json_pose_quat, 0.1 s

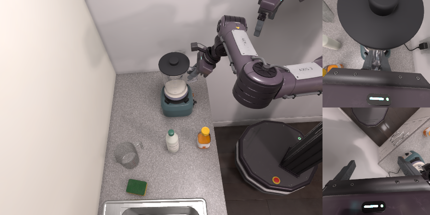R 371 65 409, 0 0 -100, 0 100 0, 110. L 530 324 253, 47 30 -83, 53 -85 0, 16. Camera 183 831 977, 40 -35 -85, -76 -64 -10
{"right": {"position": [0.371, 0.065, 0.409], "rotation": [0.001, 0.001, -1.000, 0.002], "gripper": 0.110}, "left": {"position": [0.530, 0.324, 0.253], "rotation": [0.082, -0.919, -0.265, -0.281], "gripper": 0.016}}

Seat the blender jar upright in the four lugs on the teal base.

{"right": {"position": [0.370, 0.065, 0.410], "rotation": [0.002, 0.000, -1.000, 0.002]}, "left": {"position": [0.531, 0.324, 0.243], "rotation": [0.085, -0.916, -0.264, -0.291], "gripper": 0.000}}
